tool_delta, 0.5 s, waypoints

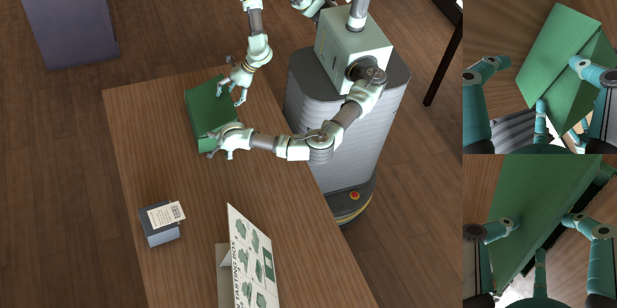R -5 1458 1399, -51 85 -12, 83 52 21, 65, tips 0 -39 146, 36 21 147, -35 21 146. L -14 1503 1209, -15 82 56, -94 -29 18, 91, tips 0 53 147, 46 -26 146, -49 -25 147. Base. Camera 1586, 1 80 61, 100 -1 0

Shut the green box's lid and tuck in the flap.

R501503502493500500497t500501501i498497500m500497500 L504498508501502501485t500500500i500500500m512495500 B500500500
